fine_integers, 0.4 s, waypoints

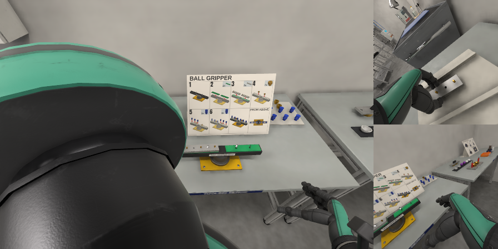R 383 45 176, -2 76 -65, 100 2 0, 96, tips 15 -12 123, 21 106 124, 4 106 125, -13 107 122, -28 104 102. L 152 695 21, -1 0 -100, 87 -49 -1, 28, tips 15 -28 124, 23 -70 125, 7 -71 124, -10 -40 63, -21 -40 57. Base. Head 58 46. Camera 44 68 635, 37 59 -72, 85 -53 0
38295,4473,17616,-16935,-17162,-7752,9600,1499,-1198,12308,2111,10567,12423,396,10622,12529,-1254,10673,12161,-2812,10440,10220,15173,69540,2128,-27103,-15755,97,2784,1515,-2777,12412,2339,-7030,12528,651,-7091,12443,-1010,-4035,6286,-2128,-3961,5695,0,0,0,10115,8009

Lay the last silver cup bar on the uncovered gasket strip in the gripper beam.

38290,4498,17614,-16937,-17164,-7750,9600,1493,-1193,12310,2112,10562,12425,393,10616,12531,-1256,10666,12164,-2812,10435,10223,15190,69541,3194,-27125,-15775,82,1309,1599,-3769,12153,2276,-6522,12444,640,-6713,12361,-1004,-4031,5904,-2087,-3961,5414,2,3,1,10105,7999
